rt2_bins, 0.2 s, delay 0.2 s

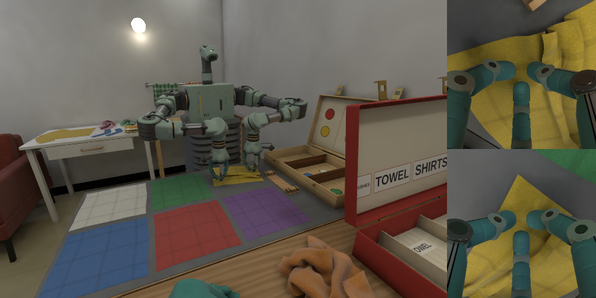R 429 -83 33, 0 0 -100, -99 12 0, 13, tips 0 -15 146, 13 7 146, -13 7 147. L 404 104 31, 0 0 -100, 99 -12 0, 14, tips 0 15 146, 13 -8 146, -13 -7 147. Base. Camera 1243 -359 484, -88 32 -34, 35 93 -3

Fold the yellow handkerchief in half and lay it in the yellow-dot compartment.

0 128 127 125 128 128 128 229 128 128 128 128 128 128 128 128 128 128 128 124 128 128 128 230 128 128 128 128 128 128 128 128 128 128 128 128
